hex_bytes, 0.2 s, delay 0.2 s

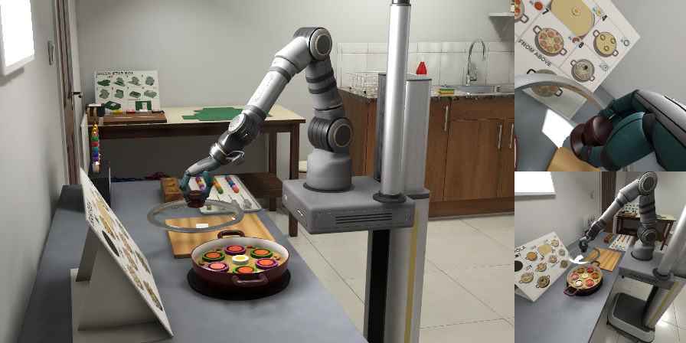R -156 453 1529, -10 100 -1, -99 -10 -5, 22, tips 13 23 104, 18 60 105, 3 55 105. Base. Camera 1424, 0 24 97, 100 0 0

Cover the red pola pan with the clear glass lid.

9B26837F3800800800E8D800800800800800800800800800800800800
